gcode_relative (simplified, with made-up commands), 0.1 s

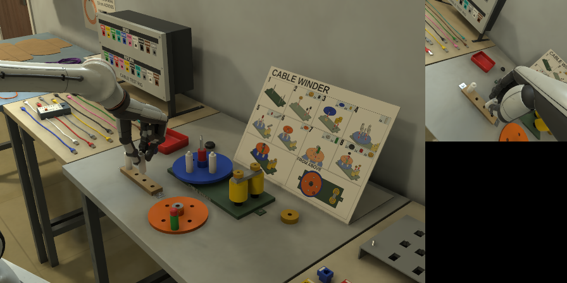R 508 -101 94, 0 0 -100, 100 -8 0, 10, tips 21 49 176, 34 81 178, 9 80 177, -15 61 79, -31 60 72. Base. Camera -357 -873 700, 76 48 -45, 52 -85 -2

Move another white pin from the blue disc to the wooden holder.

G91 G1 X0.0 Y0.0 Z0.0 A0.0 B0.0 C0.0 S0.0
